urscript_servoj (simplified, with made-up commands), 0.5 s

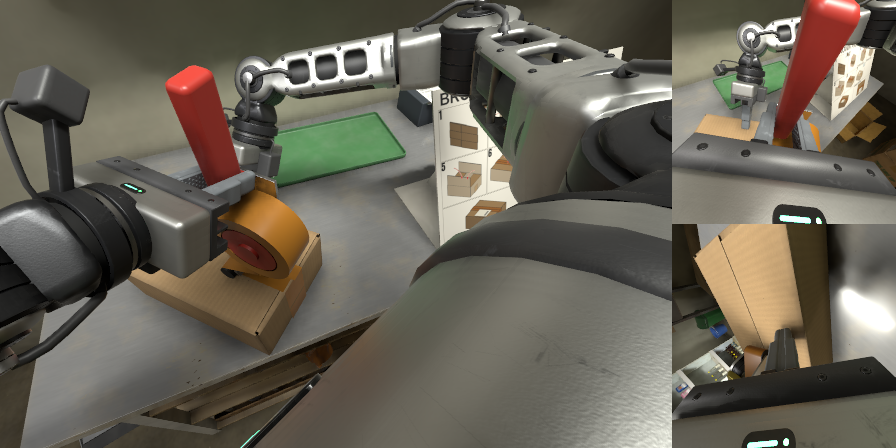R joints 76 48 -92 86 -63 69 7, 440 -154 939, -22 54 -82, 31 -76 -58, 0. L joints 67 22 -75 132 -145 58 42, 333 -125 1118, 36 -83 -43, -92 -38 -4, 22. Torso joints 475. Base. Head -43 53. Camera 93 -50 1339, 44 -41 -80, -68 -73 0
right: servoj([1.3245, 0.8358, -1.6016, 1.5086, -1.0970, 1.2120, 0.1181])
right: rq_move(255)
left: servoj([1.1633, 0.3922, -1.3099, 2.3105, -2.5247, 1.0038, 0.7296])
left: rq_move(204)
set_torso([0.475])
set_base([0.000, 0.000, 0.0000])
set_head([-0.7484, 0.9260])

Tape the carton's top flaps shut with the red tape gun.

right: servoj([1.3229, 0.8314, -1.6056, 1.5044, -1.1018, 1.2107, 0.1204])
left: servoj([1.2121, 0.5010, -1.2948, 2.1907, -2.3205, 0.8228, 0.6094])
left: rq_move(254)
set_torso([0.473])
set_base([0.000, 0.000, 0.0004])
set_head([-0.7470, 0.9257])
